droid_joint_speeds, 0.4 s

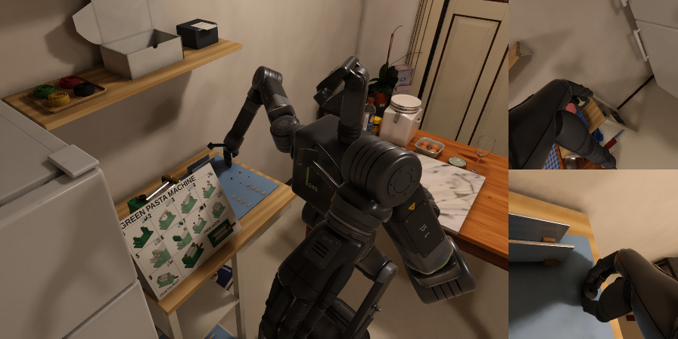R joints 69 123 -133 101 34 -45 138, -63 -691 26, 0 0 -100, -44 -90 0, 20, tips 15 28 124, 24 62 125, 6 63 125, -10 40 63, -21 39 57. L joints 114 36 -48 63 63 -113 17, 513 321 623, 0 0 -100, -100 0 0, 96, tips 15 12 123, 21 -106 124, 4 -106 125, -13 -107 122, -28 -104 102. Torso joints 361. Base. Camera 746 514 1090, -50 -62 -61, -77 63 -2

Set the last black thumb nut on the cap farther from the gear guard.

[-0.16, 0.11, 0.22, 0.12, 0.10, -0.03, -0.12, 0.95, 0.000, 0.000, 0.000, 0.000, 0.000, 0.000, 0.000, 0.000, 0.000, 0.000, 0.000, -0.009, 0.000, 0.000, -0.008, 0.00, 0.00, 0.00, 0.00, 0.00, 0.00, 0.00, 0.00, 0.000, 0.000, 0.000, 0.000, 0.000, 0.000, 0.000, 0.000, 0.000, 0.000, 0.000, 0.000, 0.000, 0.000, 0.000, 0.000, 0.000, 0.000, 0.000]
